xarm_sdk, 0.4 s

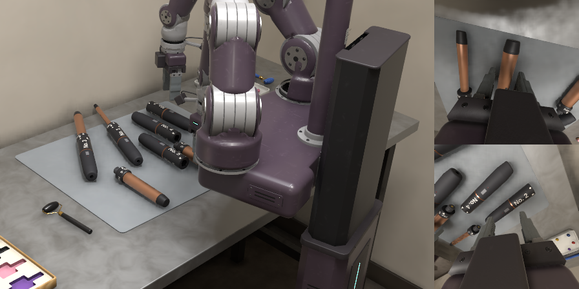R 461 -236 952, -1 0 -100, 75 -66 0, 56. L 252 -81 891, 0 1 -100, 23 97 0, 48. Base. Camera -497 1322 1814, 40 -78 -49, -87 -49 7
right.set_servo_cartesian([461.0, -236.3, 952.4, -179.7, 0.2, 48.8])
right.set_gripper_position(504)
left.set_servo_cartesian([252.0, -80.9, 890.7, 179.7, -0.2, 166.5])
left.set_gripper_position(432)
base.move(0.0, 0.0, 0.0)

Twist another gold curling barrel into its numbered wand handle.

right.set_servo_cartesian([460.9, -236.3, 952.4, -179.7, 0.2, 48.8])
left.set_servo_cartesian([251.6, -80.4, 869.8, 179.8, -0.1, 166.5])
base.move(0.1, -0.2, 0.0)
